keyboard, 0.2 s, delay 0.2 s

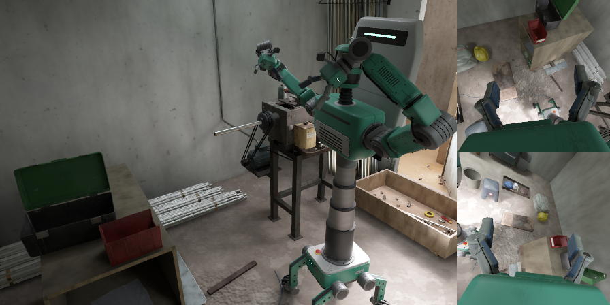R 172 377 1646, 0 48 -88, -90 -39 -21, 116. L 249 336 1118, -74 67 4, -20 -28 94, 116. Base. Camera 1007, -3 43 90, 100 6 0

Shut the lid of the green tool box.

B 63 -15 4.0
